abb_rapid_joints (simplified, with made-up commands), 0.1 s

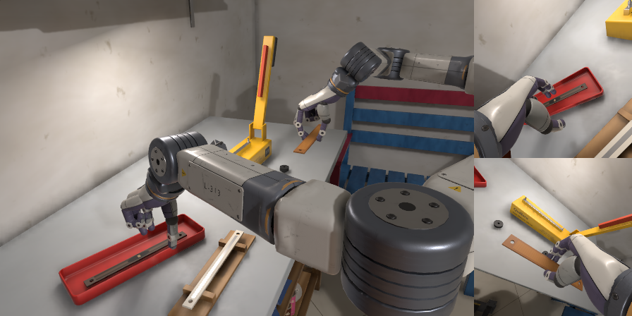R joints 88 32 -79 120 -124 96 -98, 500 -54 134, 0 0 -100, 100 3 0, 23, tips 15 26 124, 24 63 125, 6 63 125, -9 40 59, -20 39 54. L joints 84 65 -85 84 81 -53 10, 639 410 71, 0 0 -100, -98 19 0, 60, tips 15 -9 124, 24 -84 126, 6 -84 125, -10 -40 63, -22 -39 56. Torso joints 585. Base. Camera 225 806 475, 46 -78 -41, -87 -50 -3
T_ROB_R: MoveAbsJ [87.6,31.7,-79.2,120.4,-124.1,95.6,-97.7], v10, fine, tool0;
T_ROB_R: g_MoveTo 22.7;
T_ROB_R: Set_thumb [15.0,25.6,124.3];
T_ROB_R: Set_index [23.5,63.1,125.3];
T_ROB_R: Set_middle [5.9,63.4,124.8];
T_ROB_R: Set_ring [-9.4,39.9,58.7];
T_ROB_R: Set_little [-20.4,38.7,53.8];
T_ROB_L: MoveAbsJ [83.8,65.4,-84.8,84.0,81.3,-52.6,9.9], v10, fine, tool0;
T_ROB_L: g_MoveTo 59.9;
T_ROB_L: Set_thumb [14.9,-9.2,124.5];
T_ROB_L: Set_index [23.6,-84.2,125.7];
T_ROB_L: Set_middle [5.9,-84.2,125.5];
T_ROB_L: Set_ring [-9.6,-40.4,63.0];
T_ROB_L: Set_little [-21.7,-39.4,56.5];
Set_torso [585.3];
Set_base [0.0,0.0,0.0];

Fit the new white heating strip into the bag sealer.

T_ROB_R: MoveAbsJ [87.6,31.7,-79.3,120.4,-124.1,95.7,-97.7], v10, fine, tool0;
T_ROB_R: g_MoveTo 8.0;
T_ROB_R: Set_thumb [16.4,45.3,118.5];
T_ROB_R: Set_index [21.9,51.5,121.6];
T_ROB_R: Set_middle [5.5,53.9,121.1];
T_ROB_R: Set_ring [-9.6,40.1,58.3];
T_ROB_R: Set_little [-19.8,38.4,54.5];
T_ROB_L: MoveAbsJ [83.5,72.0,-85.4,98.2,71.2,-54.9,27.8], v600, fine, tool0;
T_ROB_L: g_MoveTo 60.6;
T_ROB_L: Set_thumb [15.0,-9.1,124.5];
T_ROB_L: Set_index [23.7,-84.8,125.7];
T_ROB_L: Set_middle [5.9,-85.0,125.5];
T_ROB_L: Set_ring [-9.6,-40.6,64.8];
T_ROB_L: Set_little [-21.6,-39.9,57.8];
